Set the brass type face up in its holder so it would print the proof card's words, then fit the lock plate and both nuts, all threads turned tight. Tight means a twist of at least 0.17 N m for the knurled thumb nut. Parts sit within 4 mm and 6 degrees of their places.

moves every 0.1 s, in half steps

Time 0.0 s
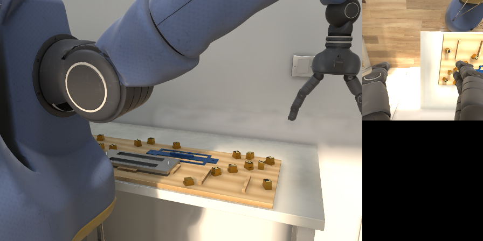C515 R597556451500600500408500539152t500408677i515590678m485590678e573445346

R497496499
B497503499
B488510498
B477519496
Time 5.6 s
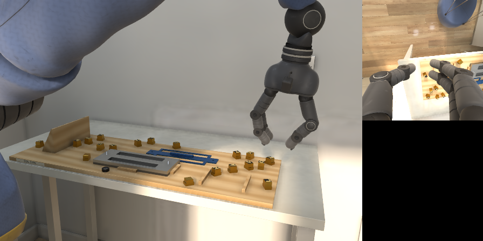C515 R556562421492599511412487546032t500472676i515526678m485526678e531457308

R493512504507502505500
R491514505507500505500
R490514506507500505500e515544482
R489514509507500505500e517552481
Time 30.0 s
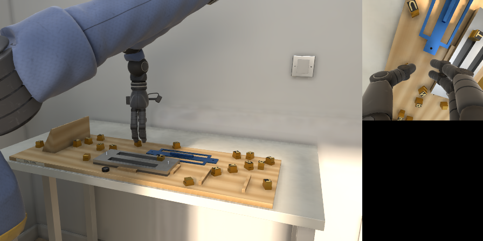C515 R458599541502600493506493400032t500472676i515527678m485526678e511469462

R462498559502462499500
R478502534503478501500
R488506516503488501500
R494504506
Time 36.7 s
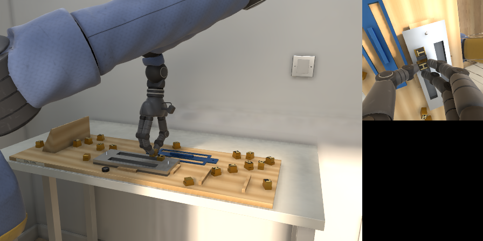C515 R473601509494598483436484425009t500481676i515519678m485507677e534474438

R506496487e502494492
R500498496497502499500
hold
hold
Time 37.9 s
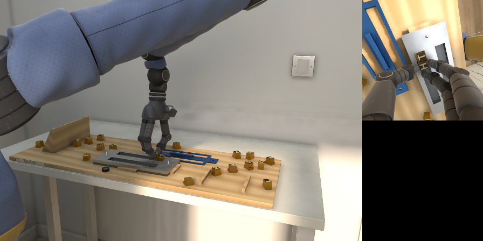C515 R475603507495599484433485427009t500482676i515519678m485507677e534474437

R497500495513500495500
R499500494513500495500
R497500495511500496500
R498502497e507502489
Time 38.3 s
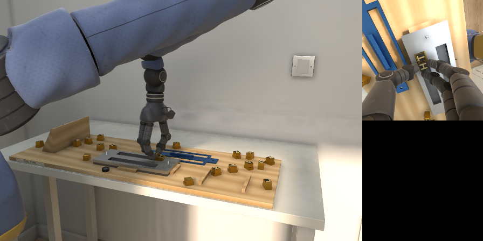C515 R475604507498600493433494426009t500482676i515519678m485507677e537474433

Re503500494
R496500498500500500500
hold
hold
R499500498500500500500t500502500
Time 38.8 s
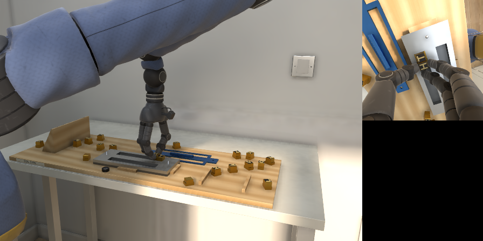C515 R475604507498600494433494426009t500482676i515520678m485507677e537474432

Rt500501500i500498500
Rt500499500i500501500m500501500
Rt500497500i500502500m500503500
R499490498t500496500i500503499m500504500
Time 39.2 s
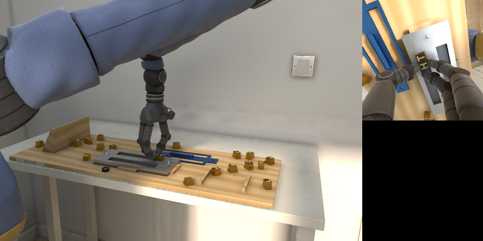C515 R475604507498600494433494426010t500482676i515522679m485508677e537474432

R502480496500496500500t500494500i500504499m500505500
R512472493500484500500t500492501i500507500m500515501
R526474490500470500500i500503500m500515501
R547482485500452500500e508484470
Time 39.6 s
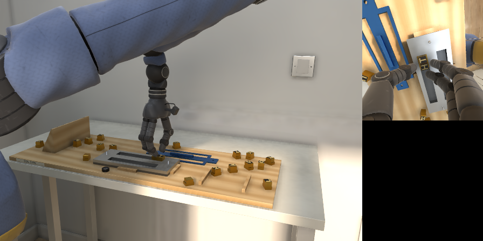C515 R479600506499600494442494419028t500474677i515527678m485521677e538471428

R562494480499436498500e511486464
R572496477500426500500e515490457
R577498474500422500500e519494452
R582496474500420500500e518490448
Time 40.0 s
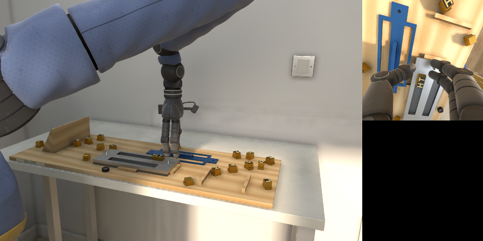C515 R494599501501600494490494401031t500472677i515527678m485526678e541468418

R580498475499418498500
R580496475499418498500
R577496474499420498500
R577496474499422498500e518500446
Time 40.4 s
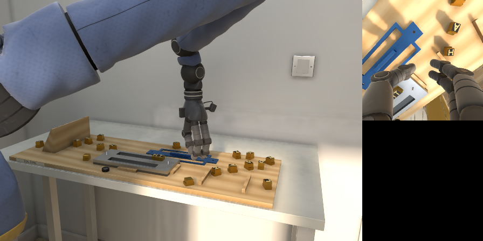C515 R510599497504600495541494409031t500472677i515527678m485526678e545467407

R577498474501422497500e514498448
R577496474502422499500e515500445
R576496475500422500500e516504447
R574496476499424498500e515510450
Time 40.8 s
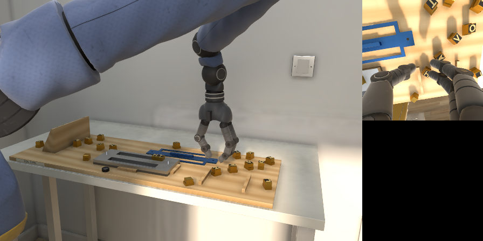C515 R527599491505600499584495447031t500472677i515527678m485526678e548466395

R562498480499436498500e522532455
R545498486499452498500e529552458
R526502490499472498500e525550474
R510506494499486498500e516536488
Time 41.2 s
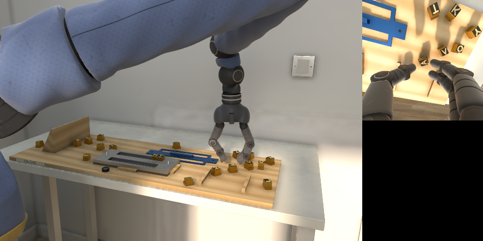C515 R541600488506600501599495488031t500472677i515527678m485526678e553474386

R502502499
R497500499
hold
hold
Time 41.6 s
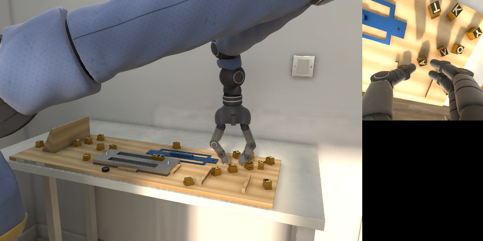C515 R541600487506600501599494490031t500472677i515527678m485526678e554476386

R496508498502502499500t500501500
R495520496502504499500t500504499i500497499m500498500e511532496
R495524496t500501500i500498500m500499501e513540499
R497522499t500503499i500498500m500499500e512536500
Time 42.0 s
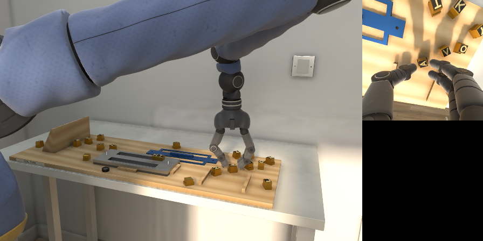C515 R541604487506600501599494488028t500475676i515525678m485525678e555480386

R497516499t500499500
R496510498
R497502499
hold
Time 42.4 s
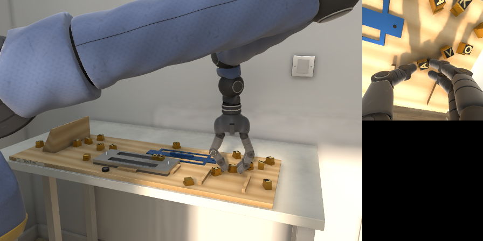C515 R541607487506600502599494488028t500474676i515524678m485524678e556483386

hold
R497496499500502500500t500504500i500496500m500497500
R499496498m500496500
Rt500504500i500495500m500496500
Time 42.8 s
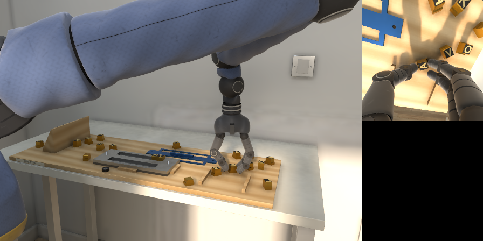C515 R541607487506600501599494487021t500477676i515521678m485522678e556483386

Rt500504500i500495500m500496500
Rt500504500i500495500m500496500
Rt500504500i500501500m500496500
Rt500499500i500501500m500496500
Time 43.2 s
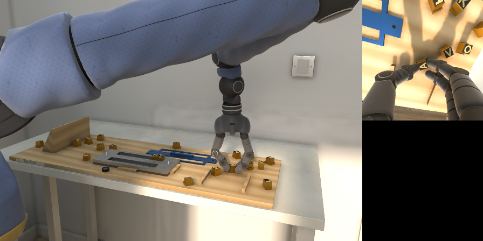C515 R541607487506600502599494487016t500480677i515519679m485518678e556483386

Rm500496501
Rm500496501
Rm500495500
Rm500494500
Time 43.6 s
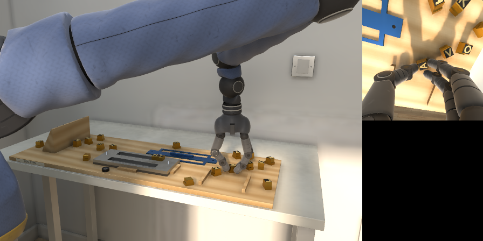C515 R541607487506600501599494487015t500479677i515520678m485512678e556483386

Rm500494500
Rt500503499i500496499m500498499
Rt500506498i500495498m500498498
hold
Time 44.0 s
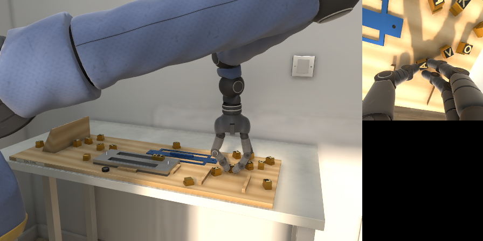C515 R541607487506600501599494487010t500481676i515519678m485508677e556483386

Rt500504499i500496499
hold
R497494499i500495499
R497486499
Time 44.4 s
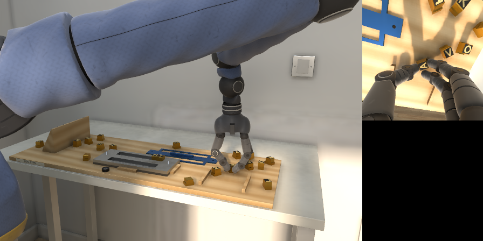C515 R541607487506600501599494487010t500481676i515519678m485507677e556483386

R494474501
R483456503500510500500
R468448509499524498500
R447458516501544497500m500499500
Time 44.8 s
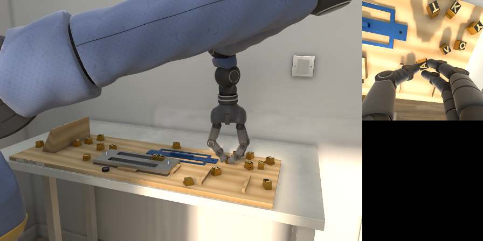C515 R537599488507600501597493475010t500481676i515519678m485507677e555480386

R430476522500560496500e486482552
R420490525500568496500e482484568
R415496525498572497500e479488576
R413496525498576497500e478494577
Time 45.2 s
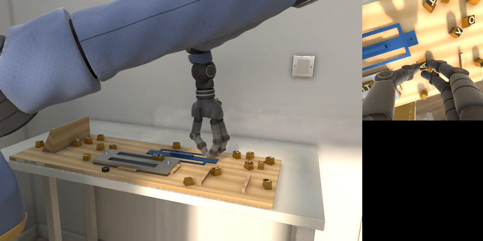C515 R520597494510599496572490431009t500481676i515519678m485506677e551476400

R411496526498578497500e474494579
R410496528498578497500
R410496528498580497500
R408498528496580498500
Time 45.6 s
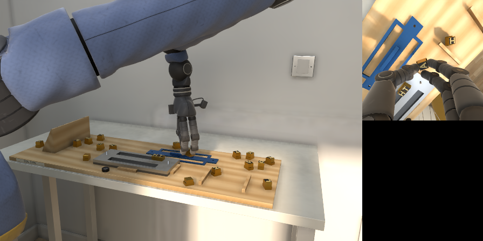C515 R503597499509599490529488405009t500481676i515519678m485506677e545474417

R406496529497582499500e472510572
R404496530497584499500e472512567
R406496529496584500500e465492559
R412498527496580500500e452462553
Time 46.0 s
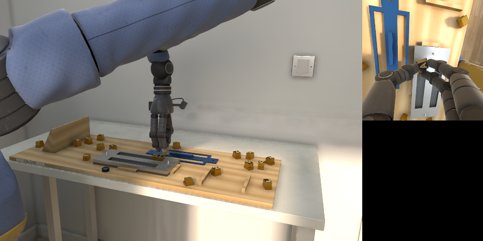C515 R481597505500599483462485409009t500481676i515519678m485506677e537475432

R426498524497568499500e463470540
R443504517498550501500e487506526
R464510509499532503500e501520513
R484516505499516503500
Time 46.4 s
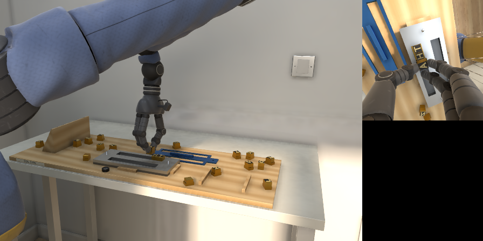C515 R470599509495598482434483426009t500481676i515519678m485506677e532472439

R493512500
hold
R497496499
hold
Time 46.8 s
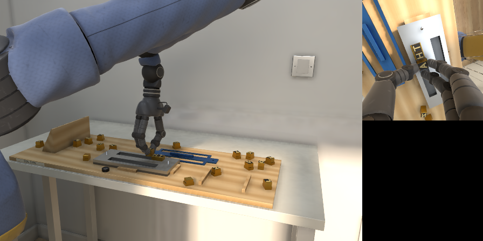C515 R470601509494598482434483427009t500481676i515519678m485506677e532473440

hold
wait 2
R499496498
hold
hold
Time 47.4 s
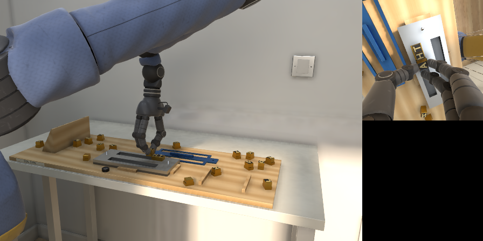C515 R470601509494598482434483427009t500481676i515519678m485506677e532473440

R497498499500502500500
R497502499
R497506499500504500500
R497508499
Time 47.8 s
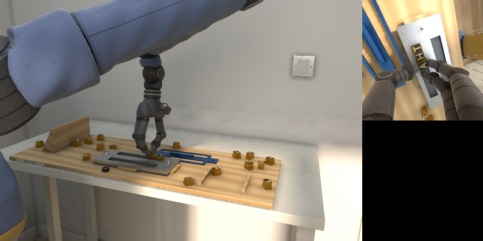C515 R470602509493598482433482428009t500481676i515519678m485506677e532474440

R497506499
R498502501
R499500503
R498500501505500497500
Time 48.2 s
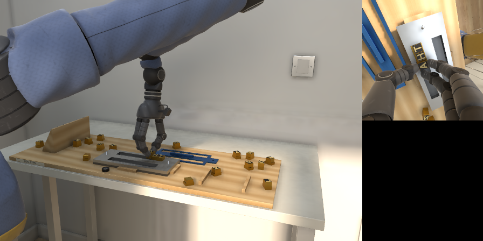C515 R471603509494598482432483428009t500481676i515519678m485506677e533475440

R497502499511500496500
R497500495513500495500i500494498
R498500492513500495500
R497502495511500496500
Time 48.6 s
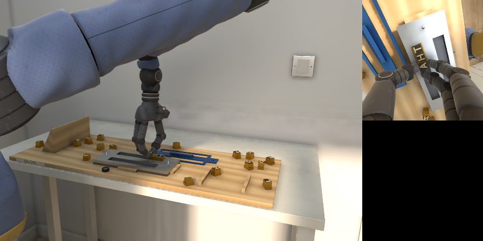C515 R471604509497599490432491427009t500482676i515519679m485506677e535475437

R498500497i500493498
R498500497
R497500499502500499500
hold
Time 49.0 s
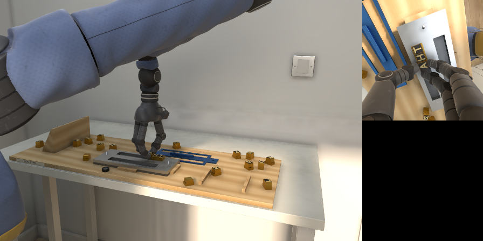C515 R471604508498600494432494427008t500482676i515519679m485506677e536475435

hold
R497500499498500501500t500502500i500495498
Rt500501500i500498499
Rt500499500i500501500m500501500
